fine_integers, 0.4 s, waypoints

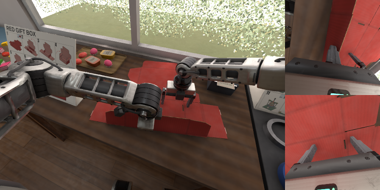R 499 -92 15, 0 0 -100, 0 -100 0, 110. L 361 27 66, 28 0 -96, 96 0 28, 0. Base. Head 8 50. Camera 113 11 500, 65 9 -76, 15 -99 0
49861,-9169,1472,-31412,19,-37,10995,36136,2714,6610,20656,20672,2972,0,0,0,0,1455,8642

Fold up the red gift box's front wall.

49858,-9173,-213,-31414,15,0,11000,38450,2757,5063,20201,20192,3723,123,1,-2,-1,1461,8636
